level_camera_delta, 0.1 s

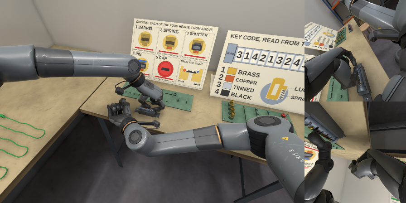R -142 405 415, -29 -46 84, -59 78 22, 0, tips 38 63 102, 25 42 64, 6 40 65, -13 37 59. L 1 468 409, 0 100 0, -99 -1 14, 5, tips 17 -31 108, 25 -61 109, 6 -44 74, -13 -40 66. Base. Head 6 46. Camera 1322, 0 72 69, 100 0 0

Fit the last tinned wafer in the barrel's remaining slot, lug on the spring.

R500500500t499501499i500500499m500500500r500500500 L500496500t500500500i500500500m500500501r500500500 B500500500
